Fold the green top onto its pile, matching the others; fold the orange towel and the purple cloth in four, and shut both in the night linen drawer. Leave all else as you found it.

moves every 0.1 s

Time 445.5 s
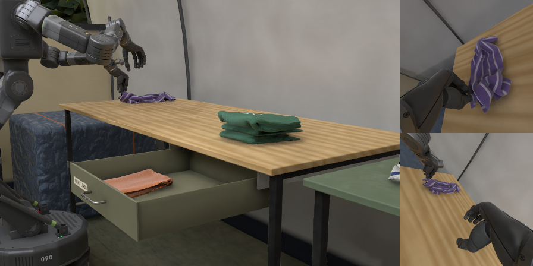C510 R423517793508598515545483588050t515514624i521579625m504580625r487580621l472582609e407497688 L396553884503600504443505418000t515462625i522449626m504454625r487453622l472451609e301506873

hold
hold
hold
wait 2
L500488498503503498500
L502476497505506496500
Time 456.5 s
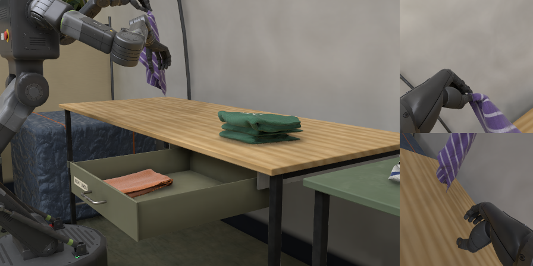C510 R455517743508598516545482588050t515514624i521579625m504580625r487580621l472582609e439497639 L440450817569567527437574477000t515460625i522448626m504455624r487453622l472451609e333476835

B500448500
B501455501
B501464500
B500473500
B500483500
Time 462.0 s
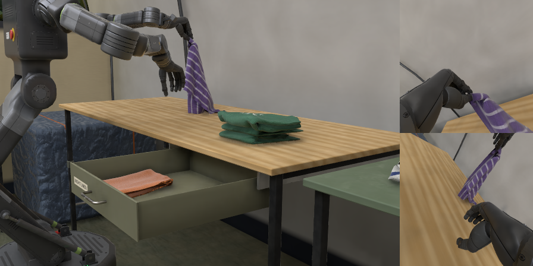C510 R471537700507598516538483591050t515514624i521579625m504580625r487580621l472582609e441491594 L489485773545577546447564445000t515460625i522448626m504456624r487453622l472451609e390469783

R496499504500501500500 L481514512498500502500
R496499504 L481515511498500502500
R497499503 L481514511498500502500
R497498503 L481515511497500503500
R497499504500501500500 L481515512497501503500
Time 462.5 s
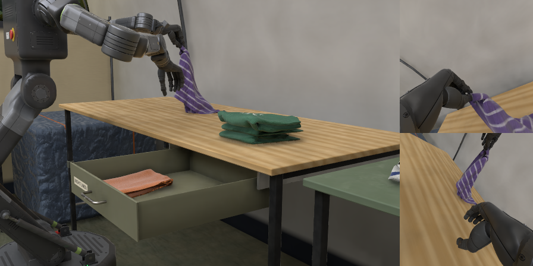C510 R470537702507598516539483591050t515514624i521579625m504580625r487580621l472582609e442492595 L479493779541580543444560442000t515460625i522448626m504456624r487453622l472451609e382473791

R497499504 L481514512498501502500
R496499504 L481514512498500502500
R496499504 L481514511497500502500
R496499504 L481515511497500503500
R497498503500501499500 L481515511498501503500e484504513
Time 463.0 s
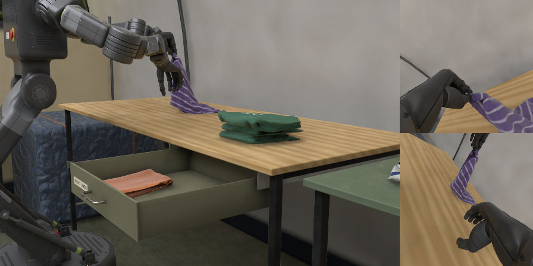C510 R469537704507598516539483590050t515514624i521579625m504580625r487580621l472582609e442494597 L470502785538584539441555440000t515460625i522448626m504456624r487453622l472451609e374478799

R497498503 L481514512498501502500e484502513
R496499504 L481514512498500502500
R496499504 L481515511497500502500
R497499504500501500500 L481515511497501503500
R496499505 L481514511498501503500
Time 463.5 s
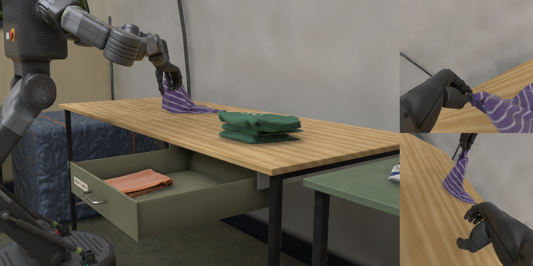C510 R468537706507598516541482590050t515514624i521579625m504580625r487580621l472582609e443496598 L461510790535587535438550439000t515460625i522448626m504456624r487453622l472451609e365481805

R494498507500501500500 L482514509498501502500
R493498508500501500500 L482514509498501502500
R494499508500502500500 L482513509498502502500
R494499509 L482513509498502503500
R494499508 L482514509498502503500e481500509
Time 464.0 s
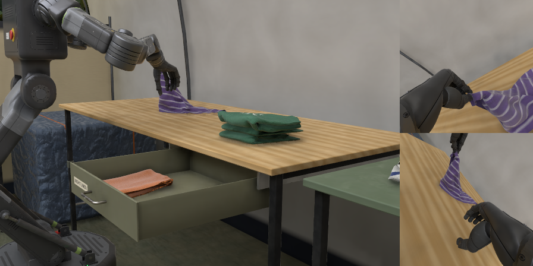C510 R465537710507598516543482589050t515514624i521579625m504580625r487580621l472582609e443499602 L452518795532589531434545439000t515460625i522448626m504456624r487453622l472451609e355484810

R493499508500501500500 L482513509497502502500
R494499508 L482513509497501502500
R493499508500502500500 L482513508498501502500
R494498508 L482514508498501503500
R494499508500502500500 L482514508498502503500
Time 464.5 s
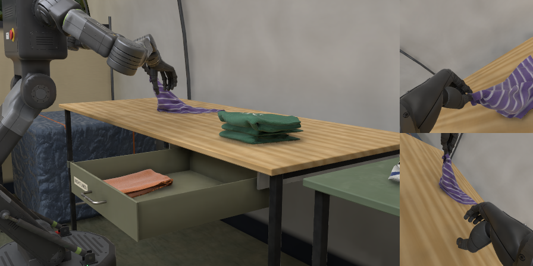C510 R462537714508598516545483588050t515514624i521579625m504580625r487580621l472582609e444503606 L443525799529592526431539439000t515460625i522448626m504456624r487453622l472451609e345484813

R495499508 L482514509498502503500
R494499508 L483513509498502502500
R494498508500501499500 L483513508498502502500
R494499507500502499500 L482513508498501502500e482498504
R494499507 L482513509498501502500e482497504
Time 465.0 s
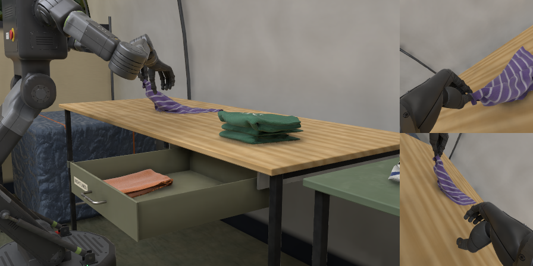C510 R460537718509598515547482587050t515514624i521579625m504580625r487580621l472582609e444506611 L435532803527594522428535440000t515460625i522448626m504456624r487453622l472451609e335485816

R494499507500501500500 L483513509498502502500
R494499508500501500500 L483514508498502503500
R494499509499502500500 L483512508498502503500
R493499511499502501500 L483512508498502503500
R492499512499503501500 L483511509498502502500
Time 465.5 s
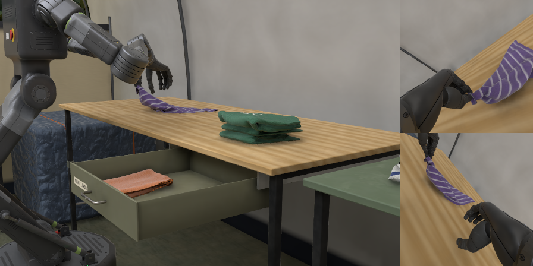C510 R457537723508599514550484585050t515514624i521579625m504580625r487580621l472582609e445510617 L425540807523596518424529442000t515460624i522448626m504456624r487453622l472451609e326484817

R491499512 L482511508498502502500
R492499511500502500500 L482510508498502503500
R493499510500502500500 L484510507498502503500
R495499506 L490506505
R498499502500501500500
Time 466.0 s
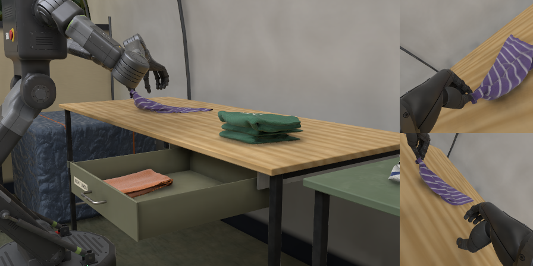C510 R453537728508599513553484584050t515514624i521579625m504580625r487580621l472582609e445513625 L418545811520597514422524443000t515460624i522448626m504456624r487453622l472451609e317483817

hold
hold
L500498499500501500500
L500498499
L500499499
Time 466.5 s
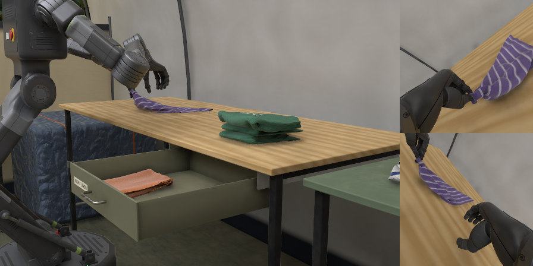C510 R453537728508599513553484583050t515514624i521579625m504580625r487580621l472582609e445513625 L418545811520597514421524444000t515460624i522448626m504456624r487453622l472451609e317483817

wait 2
R500500500 L500499499
hold
L500500499
hold
L500499499
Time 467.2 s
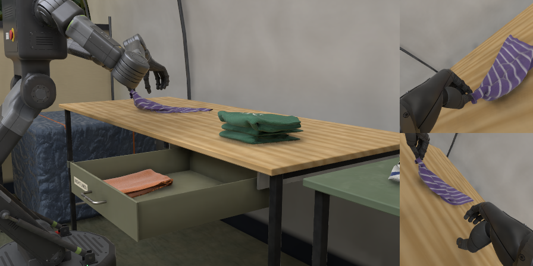C510 R453537728508599513553484583050t515514624i521579625m504580625r487580621l472582609e445514625 L418545811520597514421524444000t515460624i522448626m504456624r487453622l472451609e317483817

hold
hold
R497499504499501500500 L493503503499501501500
R494499509499502500500 L487508506499502502500
R492499512 L482512509498502503500
R492499512500502500500 L482512509498502503500
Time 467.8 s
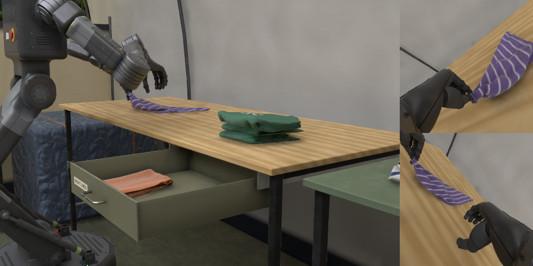C510 R451537732509599512555485582050t515514624i521579625m504580625r487580621l472582609e445515629 L413549813517598511419521445000t515460624i522448626m504456624r487453622l472451609e313482817

R492499511499503501500 L483511508498502503500
R492499510 L484510507499502502500e488493500
R495500506500501500500 L490506504499502501500
hold
hold
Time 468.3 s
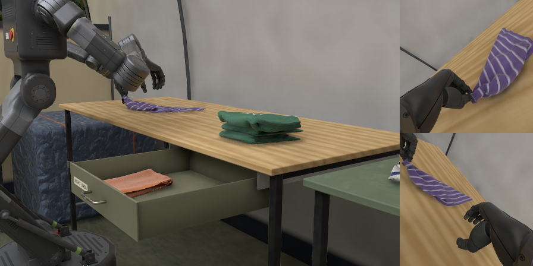C510 R449537736508599511557486581050t515514624i521579625m504580625r487580621l472582609e444517636 L408553816515598509417518447000t515460624i522448626m504456624r487453622l472451609e309480817

hold
hold
R500497499501500499500 L504490498501498499500
R500496499502499499500 L509481497502497498500
R500496499503499498500 L513476495503496497500
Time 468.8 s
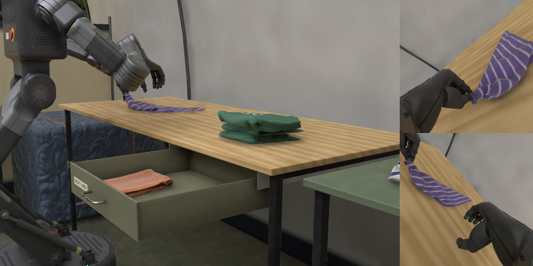C510 R449537736509599513556484581050t515514624i521579625m504580625r487580621l472582609e444517635 L410548815517598511419520445000t515460624i522448626m504456624r487453622l472451609e309480817

R500496498503499498500e501497494 L513476495503496497500
R499496499503499498500 L513476496503497497500
R499495499503498498500 L512476497503497497500
R499496499503498498500 L512477496502497497500
R500496499503499498500 L512477496502496496500
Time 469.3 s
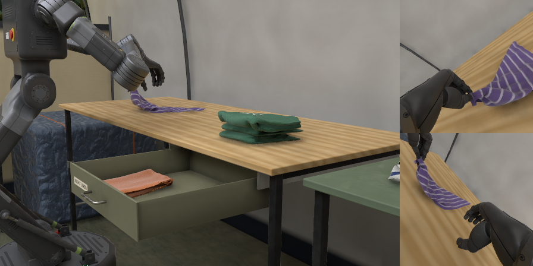C510 R449535736512598518554478581050t515514624i521579625m504580625r487580621l472582609e444516632 L416537814521596516423526442000t515460624i522448626m504456624r487453622l472451609e314479818

R499496499503499498500 L512476496503496496500
R499496499503499498500 L512477496503497497500
R500496498503498498500 L513476496503497497500
R500496499503498499500 L513476496503496497500
R499495499503499499500 L512477495503496497500e516495501
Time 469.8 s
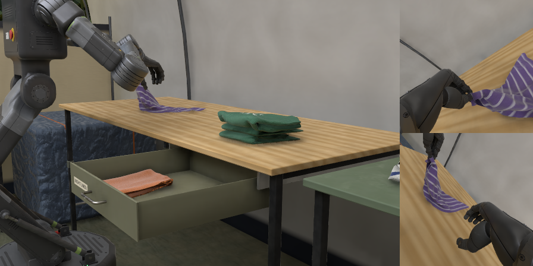C510 R449533736515596523551472581050t515514624i521579625m504580625r487580621l472582609e443516630 L423526813525594523429534438000t515459624i522448626m504456624r487453622l472451609e321479818

R499495499503499498500 L512477496503496497500
R499495499503498498500 L513476495503496497500
R499495500504498498500 L514476494503496497500
R499495500504498498500 L515475494504496497500
R498495500504498498500 L515475494504495496500
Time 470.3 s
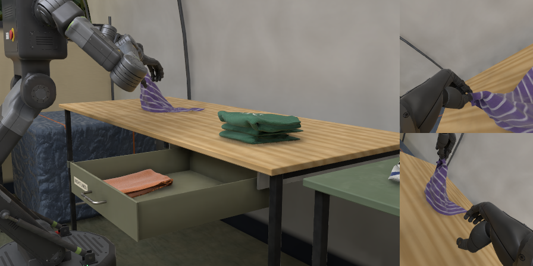C510 R448531736517594530547465581050t515514624i521579625m504580625r487580621l472582609e443517627 L431512811529591531436542435000t515459624i522448626m504456624r487453622l472451609e330477818

R499494500504498498500 L515475494504495496500
R498494500504498498500 L515475494504495497500e524493497
R498494500503498498500 L515475494504495497500e525491496
R498494500503498498500 L514475493504495497500
R499494500504498498500 L514475494504495497500
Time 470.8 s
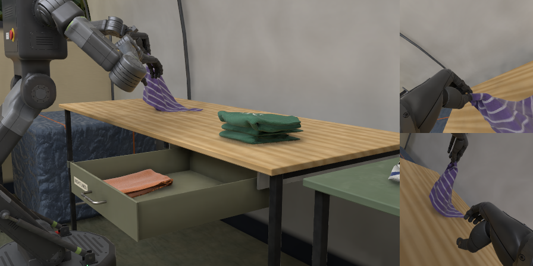C510 R448528737519591537543458580050t515514624i521579625m504580625r487580621l472582609e442517625 L439500808531587539445550433000t515460624i522448626m504456624r487453622l472451609e342474816

R498495500504498498500 L514475494504495497500
R498494500504498498500 L514476494504495497500
R498494501504498498500 L514475493504495496500
R499494501504498498500 L514476494504495496500
R498494500504498498500 L514475494504496497500e523488490
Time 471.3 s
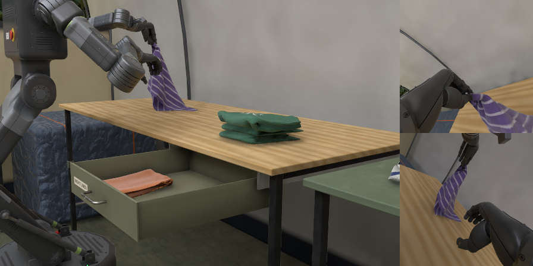C510 R447525738521587544538451578050t515514624i521579625m504580625r487580621l472582609e441517623 L447487806532582548454557432000t515460624i522448626m504456624r487453622l472451609e354471812

R498494500504498498500 L514475494504496497500e522486490
R498495500504498498500 L512476495504495497500
R498495501504498498500 L511477495504495498500
R497494501505498498500 L511476495504495498500
R497494501505498498500 L511477495504495498500
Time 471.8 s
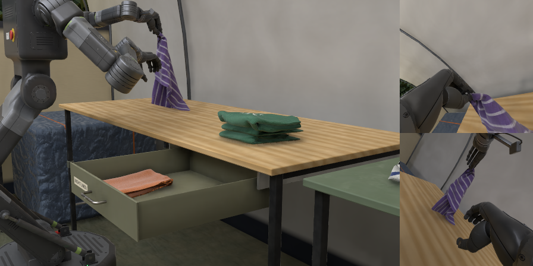C510 R447523738522583551534444576050t515514624i521579625m504580625r487580621l472582609e440517620 L454476804530577556462564433000t515459624i522448626m504457623r487453622l472451609e365465807

R497495501504498498500 L512476495504495497500
R498495501504498497500 L512476495504496497500
R498495501505498498500 L511476495504496497500e516485487
R498495501505498498500 L510477495504495498500
R498495501504498498500 L510477495504495498500
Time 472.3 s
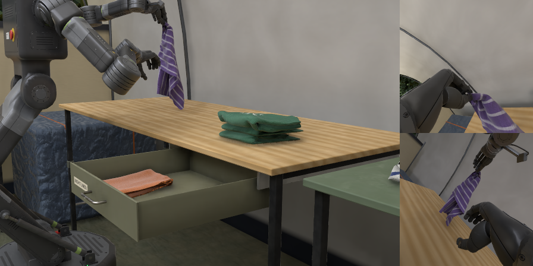C510 R446521739523578558530438572050t515514624i521579625m504580625r487580621l472582609e438518618 L459465802529572563470569434000t515459624i522448626m504457623r487453622l472451609e374458801

R498496501 L507486497
hold
hold
hold
hold
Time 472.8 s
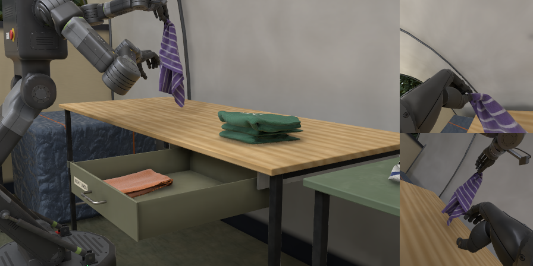C510 R446520740523577559528436572050t515514624i521579625m504580625r487580621l472582609e438518618 L462461801528571565472571435000t515459624i522448626m504457623r487453622l472451609e376457798

hold
L498499500
R498499501 L498498501
L497498501
hold
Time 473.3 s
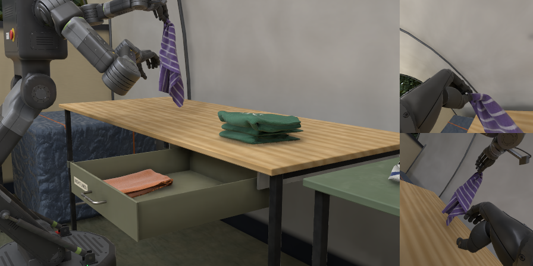C510 R446520740523577559528436572050t515514624i521579625m504580625r487580621l472582609e438518618 L461461802528571565472571435000t515459624i522448626m504457623r487453622l472451609e376457798

L498499500
R499498500501500500500
hold
hold
hold
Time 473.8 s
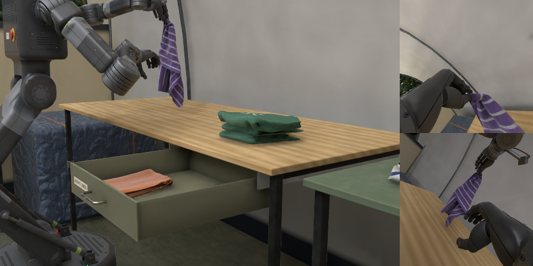C510 R446520740523577560528436571050t515514624i521579625m504580625r487580621l472582609e438519618 L461461802528571565472571435000t515459624i522448626m504457623r487453622l472451609e376457799

hold
hold
hold
hold
hold
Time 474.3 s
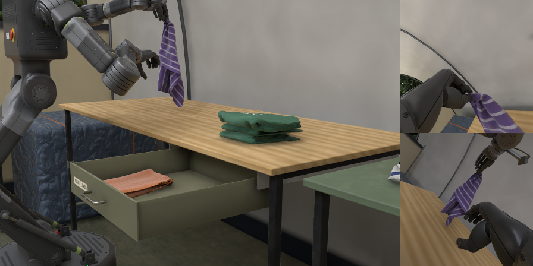C510 R446520740523577560528436571050t515514624i521579625m504580625r487580621l472582609e437519618 L461461802528571565472571435000t515459624i522448626m504457623r487453622l472451609e376457798

hold
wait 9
R500501507501502506500t500505500i500495500m500495500r500495500l500496500
R501502515501505513500
R502502520502506516500i500498500m500499500l500496500
R502502520502506516500t501515497i500493499m500497499
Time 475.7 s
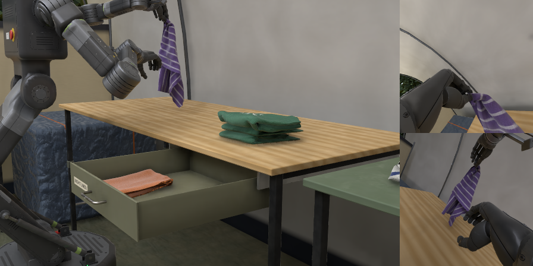C510 R446521746513579560543441568041t515519624i521575625m504576625r487575621l472577609e437522625 L461461802528571565472571435000t515459624i522448626m504457623r487453622l472451609e376457798

R502503519502506517500t500502500i500498500m500499500
R502503519502506517500t500509498i500494499m500496499e498507523
R502503519503506516500t499493501i500503500m500500501
R502503519503506516500
R502503519502506516500i500504501
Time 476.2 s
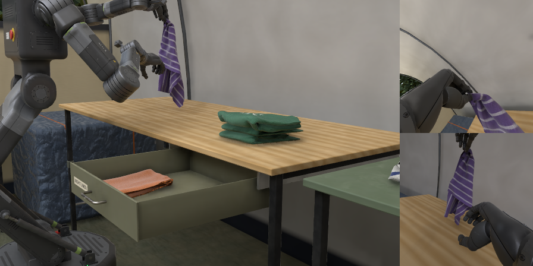C510 R447523756496578563566455560038t515521624i521573625m504574626r487575621l472577609e435526637 L461461802528571565472571435000t515459624i522448626m504457623r487453622l472451609e376457798

R503502519502506516500
R504503519504508514500
R506503519506510513500
R506504520506511512500
R507503520506511511500e484510524
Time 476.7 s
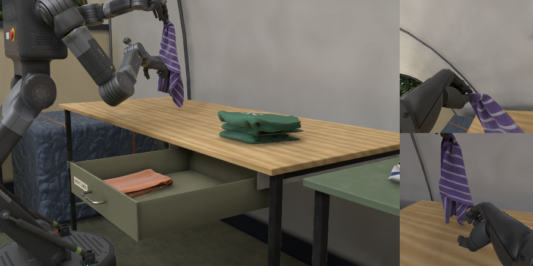C510 R450525767488570570584470545040t515519624i521574626m504574626r487575621l472577609e428531649 L461461802528571565472571435000t515459624i522448626m504457623r487453622l472451609e376457798

R507504520506511511500e488505522
R507503520507511511500e493502521
R507503520507512511500e495499521
R506503520506512511500e495499521
R506502520506511512500e491500524
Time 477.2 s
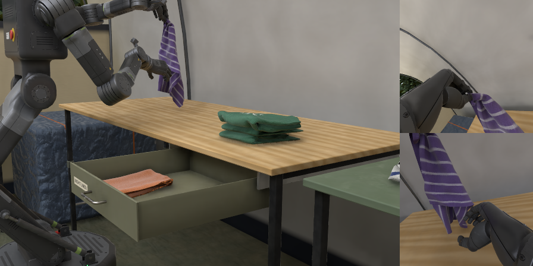C510 R453527777489560579595483526040t515519624i521574626m504574626r487575621l472577609e424532660 L461461802528571565472571435000t515459624i522448626m504457623r487453622l472451609e376457798

R506503520507511512500e490499524
R507503520507511511500e492497523
R506502519506510510500e491497523
R503502511503507507500e493499515
R501500503e497500506
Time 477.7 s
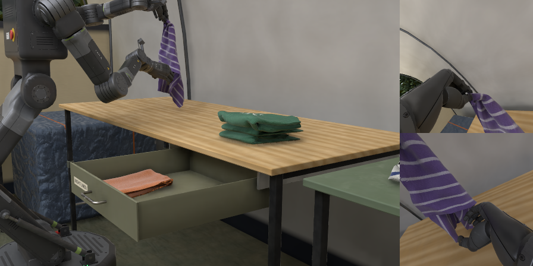C510 R457528787493550586600500508040t515519624i521574626m504574626r487575621l472577609e419532671 L461461802528571565472570435000t515459624i522448626m504457623r487453622l472451609e376457799

hold
hold
hold
hold
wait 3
R498501502501502500500
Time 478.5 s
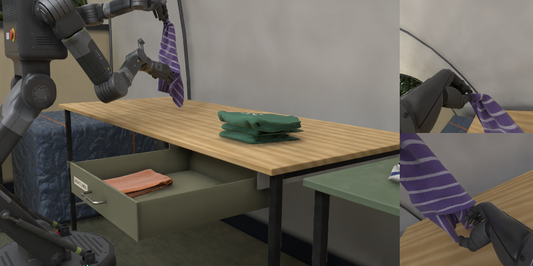C510 R457528787493551586600500508040t515519624i521574626m504574626r487575621l472577609e419532671 L461461802528571565472571435000t515459624i522448626m504457623r487453622l472451609e376457799

R496504506502505500500e494500507
R494506509502506500500e494499509
R495505509501506500500e494498510
R495505509501506500500e493498511
R495505509502506500500e494498511
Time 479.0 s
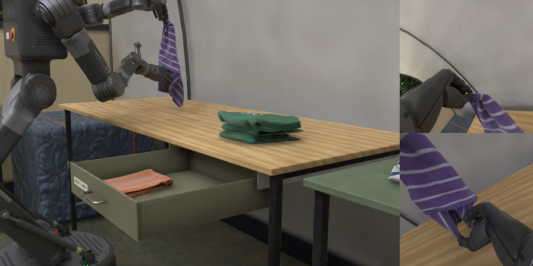C510 R455532792503548588600500497040t515519624i521574626m504574626r487575621l472577609e416531676 L461461802528571565472571435000t515459624i522448626m504457623r487453622l472451609e376457799

R494506509502506500500e494498511
R495505509502505500500e495497511
R497504509501503500500e499495510
R499504509e504493509
R501504509e506493508
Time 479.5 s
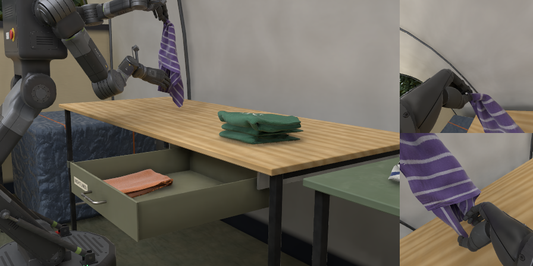C510 R453535797508546588600500491040t515519624i521574626m504574626r487575621l472577609e414530680 L461461802528571565472571435000t515459624i522448626m504457623r487453622l472451609e376457799

R501504509e506492508
R501504509e506492509
R500504509e506492509
R500504510e505492509
R500504510e505491510
